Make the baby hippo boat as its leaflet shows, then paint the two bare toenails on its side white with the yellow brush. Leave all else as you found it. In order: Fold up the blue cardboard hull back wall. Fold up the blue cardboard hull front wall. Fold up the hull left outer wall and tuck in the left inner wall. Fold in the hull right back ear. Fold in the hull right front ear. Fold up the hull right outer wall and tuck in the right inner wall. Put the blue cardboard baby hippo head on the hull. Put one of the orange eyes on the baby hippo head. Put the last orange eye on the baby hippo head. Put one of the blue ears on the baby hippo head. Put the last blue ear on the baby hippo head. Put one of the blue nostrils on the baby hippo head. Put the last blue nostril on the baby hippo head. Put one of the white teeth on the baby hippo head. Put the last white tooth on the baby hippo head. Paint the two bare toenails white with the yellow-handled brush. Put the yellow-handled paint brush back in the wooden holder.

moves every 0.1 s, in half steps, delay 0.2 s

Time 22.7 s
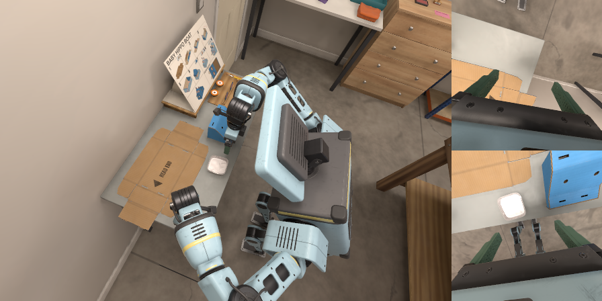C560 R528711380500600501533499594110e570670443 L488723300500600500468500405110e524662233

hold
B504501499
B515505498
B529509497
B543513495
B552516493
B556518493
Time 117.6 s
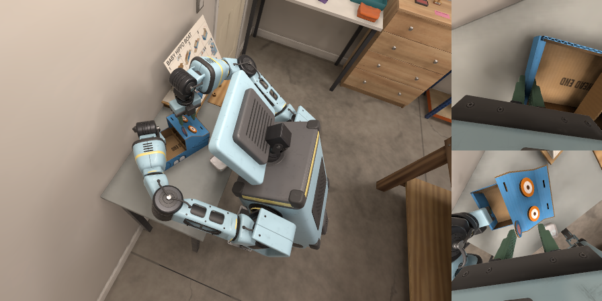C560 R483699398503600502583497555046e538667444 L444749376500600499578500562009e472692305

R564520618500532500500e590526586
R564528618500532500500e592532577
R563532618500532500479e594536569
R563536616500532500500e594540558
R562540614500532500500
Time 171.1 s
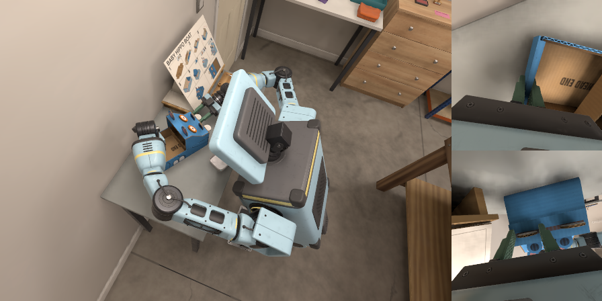C560 R488737426428539443562500422048e600712485 L443749376500600499578500562009e472692304

R553468530505498497500
R553458507512496489500
R546452470517496479540
R538452439525496469540
R535456419531494461540
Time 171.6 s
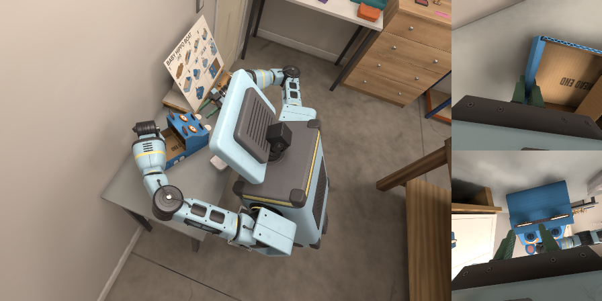C560 R498731430430543443563501423048e610708484 L444749376500600499578501562009e472692304

R535468404536494456540
R539484397540494455531
R541504394542494454500e338420463
R541524396542494454500
R540544401542494454500
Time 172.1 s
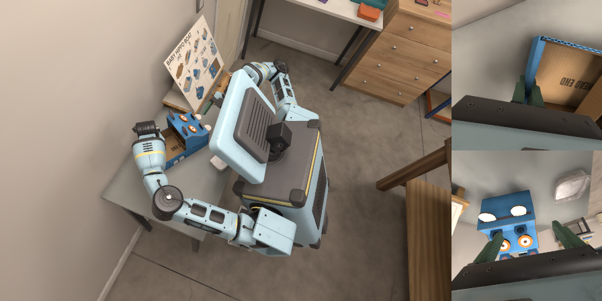C560 R508721408454579459567500426108e585699484 L443749376500600499578500562009e472692304

R539560403538494457500
R536572408536494462500
R533570421531494467500
R521542453518496481500
hold
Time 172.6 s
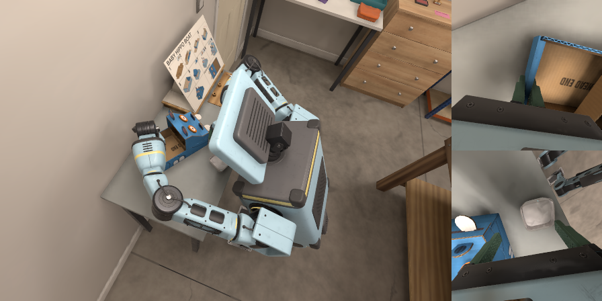C560 R519736380495600495571500430110e538683455 L443749376500600499578500562009e472692304

R501500502500500500500
hold
R499506498
R495530497500502500500e496508499
R494556500500504500500
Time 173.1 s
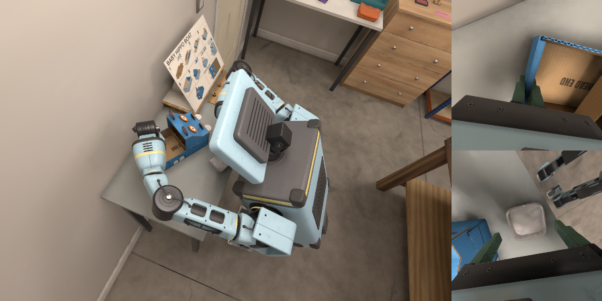C560 R521739376500600500572500430110e535683452 L443749376500600499578500562009e472692304

R496566499
R500560500
R500536500
hold
hold
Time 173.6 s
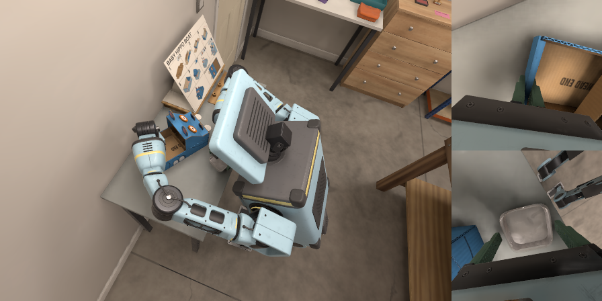C560 R520752376501600500571500429110e533690452 L443749376500600499578500562009e472692304

R500498500498500501497
hold
R500500500500500500497
hold
R499500498500500500497
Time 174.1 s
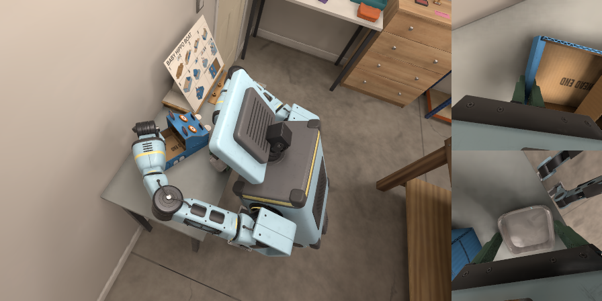C560 R520753376500600500570499429107e533691452 L443749376500600499578500562009e472692304

hold
R500500500500500500497
hold
R500500500500500500497
hold
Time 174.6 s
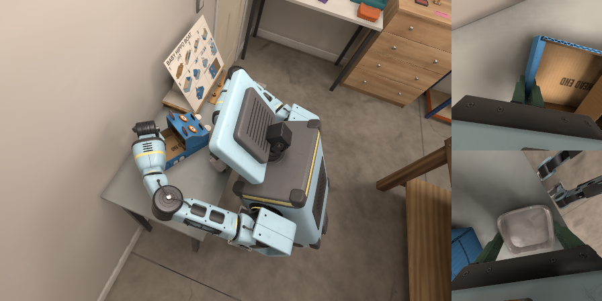C560 R520754376500600500571500429099e533691452 L443749376500600499578500562009e472692304

R500500500500500500497
hold
R500500500500500500497
hold
R500500500500500500497
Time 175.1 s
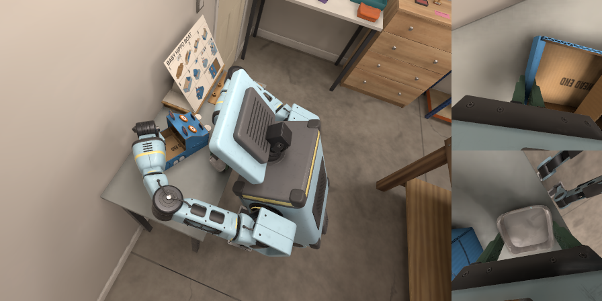C560 R520754376500600500571500429093e533691452 L443749376500600499578500562009e472692304

hold
R500500500500500500497
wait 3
R500496500
R499494498500498500500
R497494495500486500500
R496496491500472500500
R496498486500466500500
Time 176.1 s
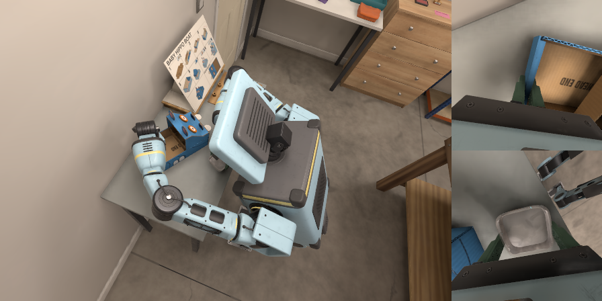C560 R520753376500600500572500430089e533691452 L443749376500600499578500562009e472692304

R496498486500464500500
R496498486501464502500
R495500487501464502500e490500486
R494500485500466500500e490498486 Le502496499
R496502486500468500500e491502488
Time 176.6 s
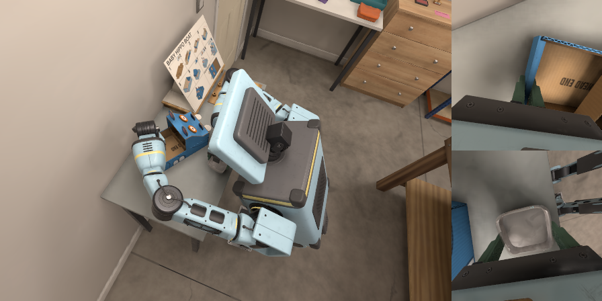C560 R519752372500600500592500460089e530692448 L443749376500600499578501562009e472691304

R498504492500480500500e494504493 Le499506498
R499504496
R500506500
R500500500
R500500500500500500500
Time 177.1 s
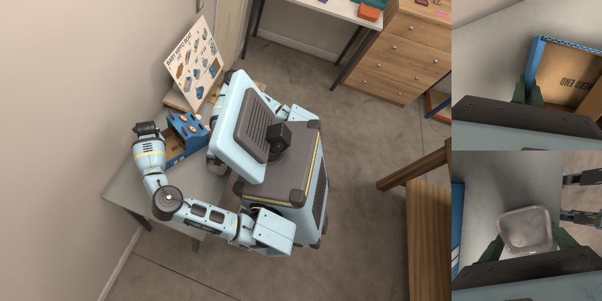C560 R518753370500600500597500475089e528692446 L443749376500600499578500562009e472692304

hold
R500502500500500500521
hold
hold
hold
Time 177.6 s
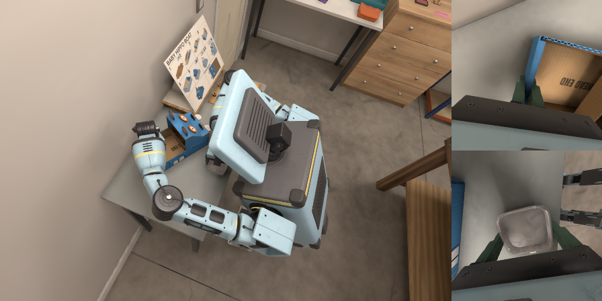C560 R518754370500600500597500475102e528692446 L443749376500600499578500562009e472692304

R500494500
R500462500
R501428504500500500460
R505420513498504501460
R510434530494510502460
